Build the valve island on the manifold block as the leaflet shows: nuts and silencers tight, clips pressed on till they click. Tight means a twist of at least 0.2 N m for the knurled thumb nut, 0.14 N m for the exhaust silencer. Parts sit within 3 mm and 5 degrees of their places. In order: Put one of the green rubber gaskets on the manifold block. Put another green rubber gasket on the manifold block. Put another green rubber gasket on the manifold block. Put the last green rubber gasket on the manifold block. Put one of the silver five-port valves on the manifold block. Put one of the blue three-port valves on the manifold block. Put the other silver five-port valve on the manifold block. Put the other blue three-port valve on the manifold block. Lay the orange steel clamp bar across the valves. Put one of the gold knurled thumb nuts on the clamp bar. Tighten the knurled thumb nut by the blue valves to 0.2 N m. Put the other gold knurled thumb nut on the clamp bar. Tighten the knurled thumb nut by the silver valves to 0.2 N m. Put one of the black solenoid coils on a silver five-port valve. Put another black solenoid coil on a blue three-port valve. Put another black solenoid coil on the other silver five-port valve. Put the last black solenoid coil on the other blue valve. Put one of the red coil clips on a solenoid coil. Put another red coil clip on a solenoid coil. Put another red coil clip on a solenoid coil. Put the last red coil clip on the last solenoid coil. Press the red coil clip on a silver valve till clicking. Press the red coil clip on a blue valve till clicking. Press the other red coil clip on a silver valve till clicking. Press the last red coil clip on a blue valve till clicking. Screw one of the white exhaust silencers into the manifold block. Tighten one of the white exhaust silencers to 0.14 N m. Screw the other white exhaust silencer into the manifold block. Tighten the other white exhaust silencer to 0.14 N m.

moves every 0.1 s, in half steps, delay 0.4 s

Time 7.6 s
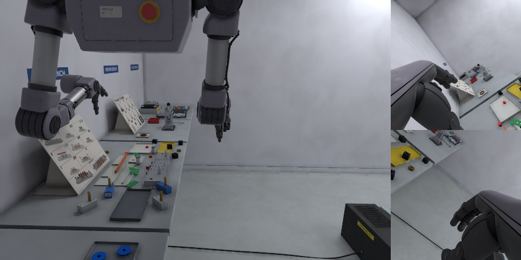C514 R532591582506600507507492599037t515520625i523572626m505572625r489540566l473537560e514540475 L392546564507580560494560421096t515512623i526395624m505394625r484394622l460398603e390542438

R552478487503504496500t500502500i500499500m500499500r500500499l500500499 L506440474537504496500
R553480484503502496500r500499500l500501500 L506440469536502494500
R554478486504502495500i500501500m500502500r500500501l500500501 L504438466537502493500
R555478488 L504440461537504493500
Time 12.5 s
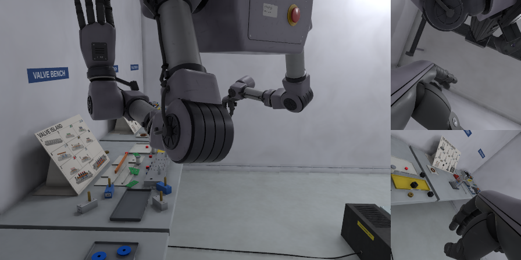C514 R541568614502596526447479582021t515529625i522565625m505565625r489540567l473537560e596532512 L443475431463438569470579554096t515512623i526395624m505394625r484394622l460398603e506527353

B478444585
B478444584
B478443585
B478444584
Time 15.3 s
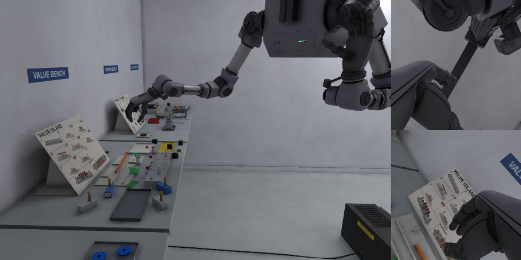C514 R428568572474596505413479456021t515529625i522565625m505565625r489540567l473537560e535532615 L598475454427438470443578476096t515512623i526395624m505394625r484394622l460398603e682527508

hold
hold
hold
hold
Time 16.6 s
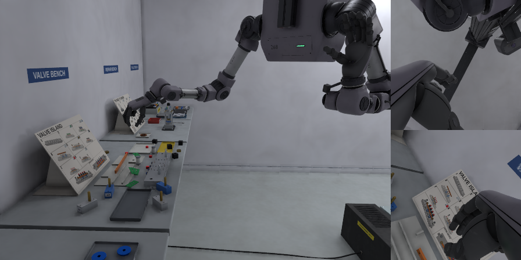C514 R426574569474596504414479453021t515529625i522565625m505565625r489540567l473537560e532536616 L601480457429438468443578474096t515512623i526395624m505394625r484394622l460398603e682532515

R500536500e498540501 L500536500e502540499
R500538500e500540500 L500540500e500540500
R500538500e500540500 L500540500e500540500
R500540500e500540500 L500538500e500540500
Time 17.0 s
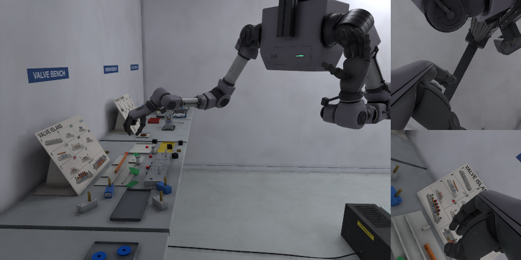C514 R426585569474596504414479453021t515529625i522565625m505565625r489540567l473537560e532546615 L601491457429438468443578474096t515512623i526395624m505394625r484394622l460398603e682541515

R500538500e500540500 L500538500e500540500
R500540500e500540500 L500540500e500540500
R500540500e500540500 L500540500e500540500
R500540500e500540500 L500540500e500540500
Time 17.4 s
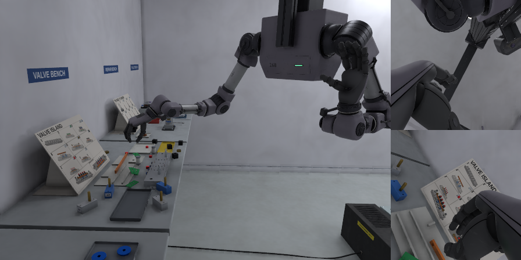C514 R426593569474596504414479453021t515529625i522565625m505565625r489540567l473537560e532554616 L601500457429438468443578474096t515512623i526395624m505394625r484394622l460398603e682550515

R500538500e500540500 L500540500e500540500
R500534500e498538501 L500534500e502538499
R500528500e497536504 L500526500e504538495
R500514500e497522504 L500514500e503524496
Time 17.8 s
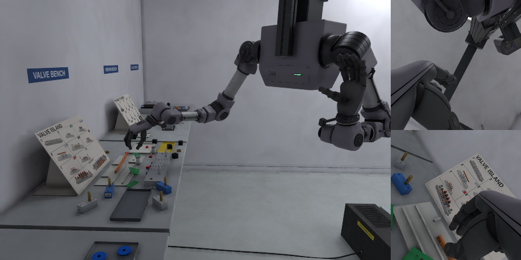C514 R426602569474596504414479453021t515529625i522565625m505565625r489540567l473537560e532563616 L601509457429438468443578474096t515512623i526395624m505394625r484394622l460398603e682559515

hold
hold
hold
hold
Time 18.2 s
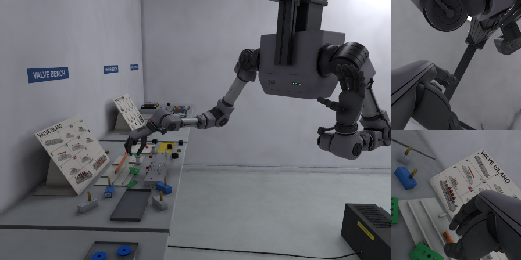C514 R426609569474596504414478453021t515529625i522565625m505565625r489540567l473537560e532572616 L601515457429438468444578474096t515512623i526395624m505394625r484394622l460398603e682567515

hold
R498524505498500501500
R497550511496500502500
R498564513496500502500
R495564512496500502500
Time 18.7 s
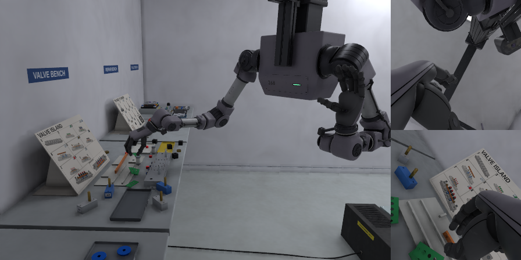C514 R426609569474596504414479453021t515529625i522565625m505565625r489540567l473537560e532573616 L601516457429438468443578474096t515512623i526395624m505394625r484394622l460398603e683568514

R491560509
R491550505499500503500
R491536500
R493524499
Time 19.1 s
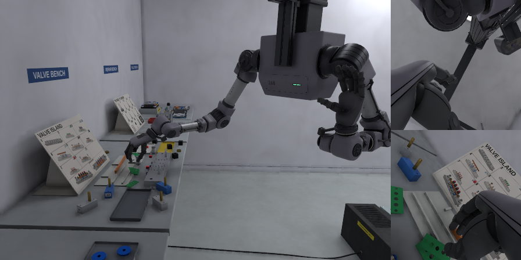C514 R426620571473596502415477454021t515529625i522565625m505565625r489540567l473537560e533574615 L601516457429438468444578474096t515512623i526395624m505394625r484394622l460398603e683568515

R496512500
hold
hold
Rt500504500i500497500m500497500
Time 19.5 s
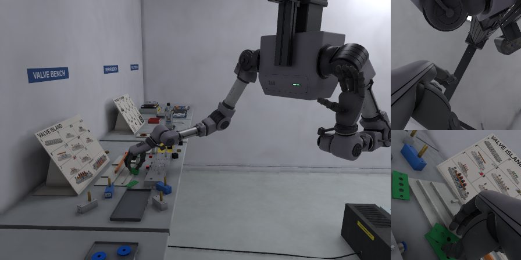C514 R424629572472596501415475454021t515529625i522565625m505565625r489540567l473537560e533575610 L601516457429438468444578474096t515512623i526395624m505394625r484394622l460398603e683568515

Rt500506500i500495500m500496500
Rm500496500
Rt500507499i499494499m500495500
Rt500509499i499493499m500495500
Rm500495500
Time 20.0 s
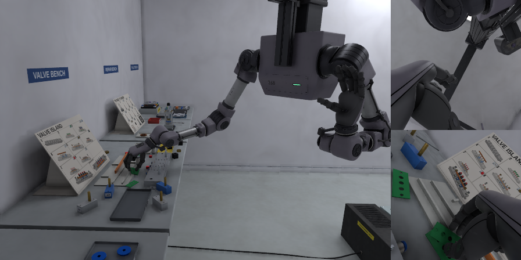C514 R423630572472596501415475454020t515528625i522564625m505564625r489540567l473537560e532575609 L601516457429438468444578474096t515512623i526395624m505394625r484394622l460398603e683568515

Rt500503499i500495500m500494500
Rt500502499i500501500
R502508504499502498500i500501500m500493499
Rm500492499
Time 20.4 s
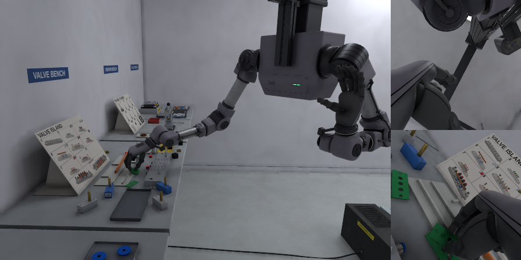C514 R423630572471596501415475454013t515531625i521558625m505560626r489540567l473537560e532575609 L601516457429438468443578474096t515512623i526395624m505394625r484394622l460398603e683568515

hold
Rt501507499i500498500m500496498r500500499l500500499
R505510504t501512497i500496499m500495496r500500497l500500498
Rl500500497
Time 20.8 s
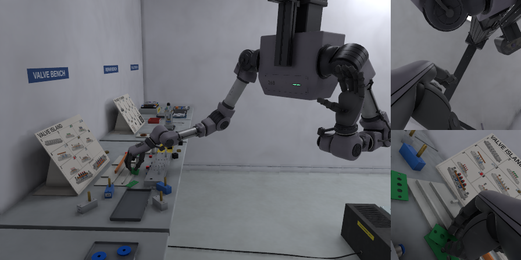C514 R423629571471596500415475454013t515530625i521557625m505558627r489540567l473537560e532575609 L601516457429438468443578474096t515512623i526395624m505394625r484394622l460398603e683568515

Rr500500497
Rr500500497l500500497
hold
Rr500500497l500500498
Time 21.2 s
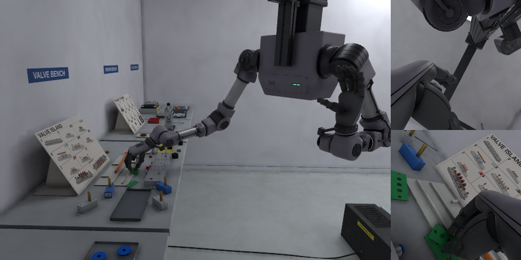C514 R423629572471596500415475454012t515531625i521556625m505559626r489540565l473537559e532575609 L601516457429438468443578474096t515512623i526395624m505394625r484394622l460398603e683568515

Rr500500497l500500498
R504500503
R502486504
R501460502r500501499l500501499
R498432501
R506436503501492497500
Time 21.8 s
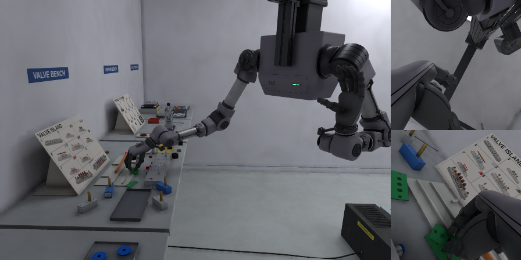C514 R423629572471596500415475454012t515531625i521556625m505559626r489540560l473537555e532575609 L601516457429438468443578474096t515512623i526395624m505394625r484394622l460398603e683568515

R521458505502478495500r500501499l500501499
R530480504500470491500
R532494505500466491500
R532498505501466490500
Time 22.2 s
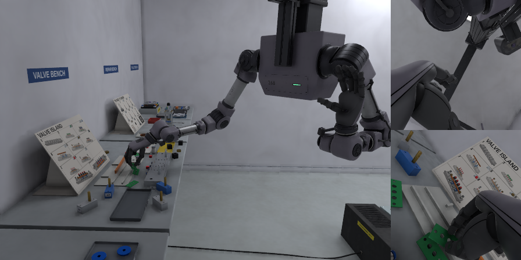C514 R423621572472596501414475455012t515531625i521556625m505559626r488541558l473538553e532574614 L601516457429438468444578474096t515512623i526395624m505394625r484394622l460398603e683568514

R532500505501466490500
R533500502501464490500
R534500504501464490500
R532500505501466490500
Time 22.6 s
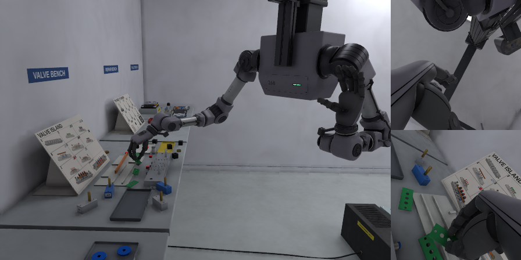C514 R429615573477597497424480438010t515532625i521554624m505560627r488542557l472539552e531568625 L601516457429438468444578474096t515512623i526395624m505394625r484394622l460398603e683568514

R532500505504466491500
R534500504504466491500
R533500502504464491500
R531500503505464493500
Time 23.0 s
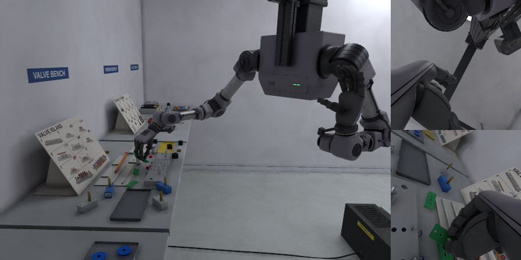C514 R437615574485599493442486420010t515532625i521554624m505560627r488542557l472539552e529561634 L601516457429438468444578474096t515512623i526395624m505394625r484394622l460398603e683568514

R531500503505466493500
R534500504507468492500
R534500504507466492500
R528508501506470494500
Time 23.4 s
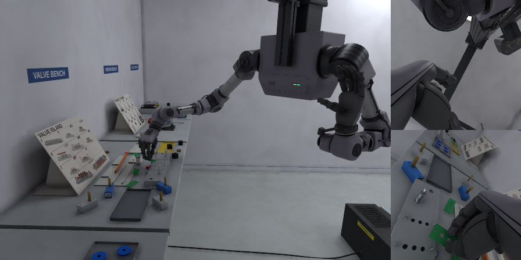C514 R444615574492600494464491407010t515532625i521554624m505560627r488542557l472539552e525556638 L601516457429438468444578474096t515512623i526395624m505394625r484394622l460398603e683568514

R519520501504480495500
R512522500503490496500
hold
R500502500
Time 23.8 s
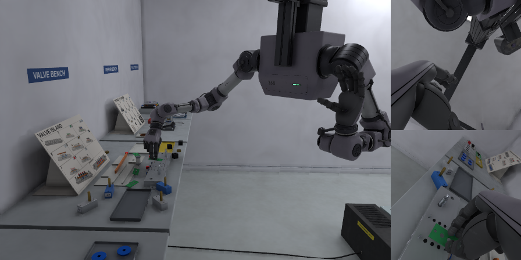C514 R452615575498600498488497401010t515532625i521554624m505560627r488542557l472539552e523554638 L601516457429438468444578474096t515512623i526395624m505394625r484394622l460398603e683568515

hold
hold
R498506501495498498500
R496510502490498494500
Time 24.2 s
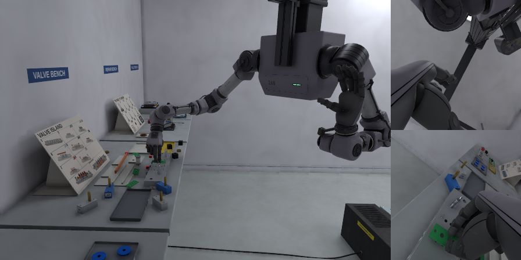C514 R455619576500600500498500400010t515532625i521554624m505560627r488542557l472539552e523557635 L601516457429438468444578474096t515512623i526395624m505394625r484394622l460398603e683568515

R496512502492498493500
R498510501
R500506500497500499500
hold
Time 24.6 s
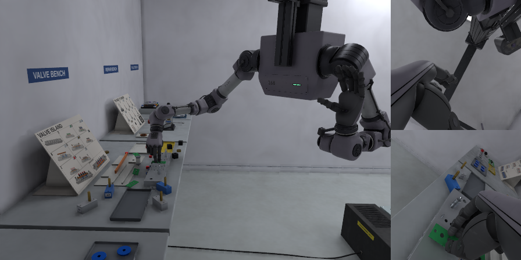C514 R455620576502600497499497400010t515532625i521554624m505560627r488542557l472539552e523557635 L601516457429438468444578474096t515512623i526395624m505394625r484394622l460398603e683568515

hold
hold
R500506500
R501510502
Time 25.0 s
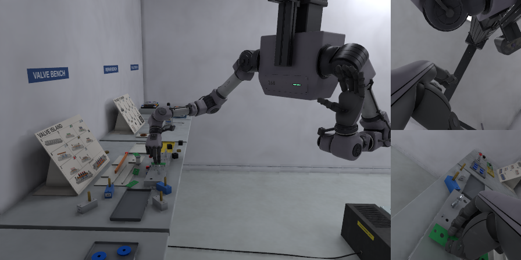C514 R454621576504600494499494400010t515532625i521554624m505560627r488542557l472539552e522557633 L601516457429438468444578474096t515512623i526395624m505394625r484394622l460398603e683568515

R500508500
hold
hold
hold
R500506500
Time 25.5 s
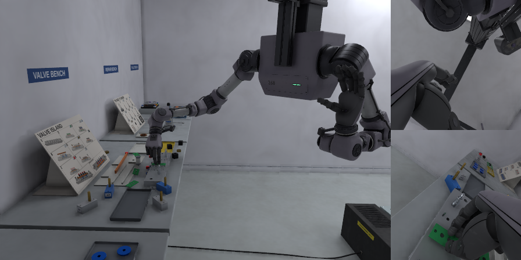C514 R454622576504600494499494400010t515532625i521554624m505560627r488542557l472539552e522558633 L601516457429438468444578474096t515512623i526395624m505394625r484394622l460398603e683568515

R500512500
R500512500
R500508500
hold
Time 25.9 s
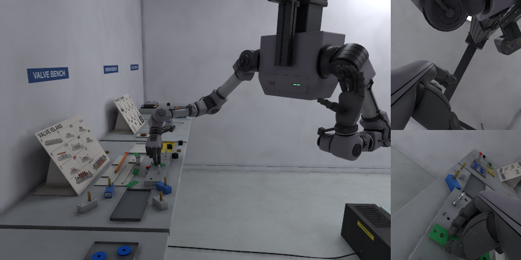C514 R454623576504600494499494400010t515532625i521554624m505560627r488542557l472539552e522558633 L601516457429438468444578474096t515512623i526395624m505394625r484394622l460398603e683568515

hold
Rt501508498i500501500m500493497r500500501
Rt501503499i500505501m500498498r500499504l500499503
Rt500498500i501509501m500503499r500498507l500499505
